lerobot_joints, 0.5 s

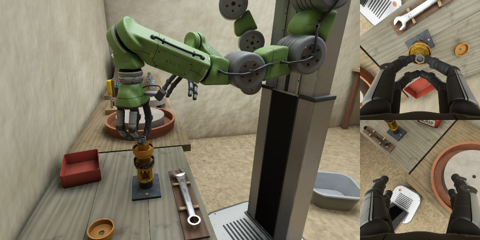R joints 32 -30 14 148 155 149 169, 329 -193 185, 46 35 -82, 50 -86 -9, 126, tips 18 -74 147, 18 74 147, -18 74 147, -18 -74 147. L joints -10 12 54 46 120 148 -2, 573 112 164, 0 0 -100, 67 74 0, 14, tips 18 14 146, 18 -15 146, -18 -6 143, -18 5 143. Torso joints 746. Base. Camera 670 680 425, -35 -87 -36, -93 37 -1
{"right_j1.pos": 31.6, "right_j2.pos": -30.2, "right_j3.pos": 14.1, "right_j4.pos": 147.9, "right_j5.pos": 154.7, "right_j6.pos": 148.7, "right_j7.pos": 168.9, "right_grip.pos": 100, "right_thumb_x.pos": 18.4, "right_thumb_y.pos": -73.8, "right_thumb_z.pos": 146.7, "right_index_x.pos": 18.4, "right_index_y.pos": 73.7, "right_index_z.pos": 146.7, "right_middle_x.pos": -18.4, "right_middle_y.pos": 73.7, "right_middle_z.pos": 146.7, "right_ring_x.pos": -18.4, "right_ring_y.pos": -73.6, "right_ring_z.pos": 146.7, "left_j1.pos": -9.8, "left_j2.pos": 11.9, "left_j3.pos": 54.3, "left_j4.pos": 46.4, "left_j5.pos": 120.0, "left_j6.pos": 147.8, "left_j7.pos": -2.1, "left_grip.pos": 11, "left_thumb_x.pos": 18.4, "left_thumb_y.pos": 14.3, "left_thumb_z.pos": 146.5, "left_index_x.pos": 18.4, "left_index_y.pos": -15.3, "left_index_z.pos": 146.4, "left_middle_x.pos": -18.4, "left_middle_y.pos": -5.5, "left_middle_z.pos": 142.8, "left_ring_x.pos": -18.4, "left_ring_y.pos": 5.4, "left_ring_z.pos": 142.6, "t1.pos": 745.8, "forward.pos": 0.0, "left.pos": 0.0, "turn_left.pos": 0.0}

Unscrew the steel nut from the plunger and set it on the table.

{"right_j1.pos": 31.7, "right_j2.pos": -30.2, "right_j3.pos": 13.5, "right_j4.pos": 147.9, "right_j5.pos": 155.3, "right_j6.pos": 147.9, "right_j7.pos": 169.3, "right_grip.pos": 100, "right_thumb_x.pos": 18.4, "right_thumb_y.pos": -73.8, "right_thumb_z.pos": 146.7, "right_index_x.pos": 18.4, "right_index_y.pos": 73.6, "right_index_z.pos": 146.7, "right_middle_x.pos": -18.4, "right_middle_y.pos": 73.6, "right_middle_z.pos": 146.7, "right_ring_x.pos": -18.4, "right_ring_y.pos": -73.6, "right_ring_z.pos": 146.7, "left_j1.pos": -7.6, "left_j2.pos": 14.0, "left_j3.pos": 47.7, "left_j4.pos": 52.9, "left_j5.pos": 115.8, "left_j6.pos": 152.9, "left_j7.pos": 56.9, "left_grip.pos": 0, "left_thumb_x.pos": 18.4, "left_thumb_y.pos": -2.3, "left_thumb_z.pos": 139.4, "left_index_x.pos": 18.4, "left_index_y.pos": 8.0, "left_index_z.pos": 135.3, "left_middle_x.pos": -18.4, "left_middle_y.pos": 6.4, "left_middle_z.pos": 136.0, "left_ring_x.pos": -18.4, "left_ring_y.pos": -6.7, "left_ring_z.pos": 136.0, "t1.pos": 747.7, "forward.pos": 0.0, "left.pos": 0.1, "turn_left.pos": 0.0}
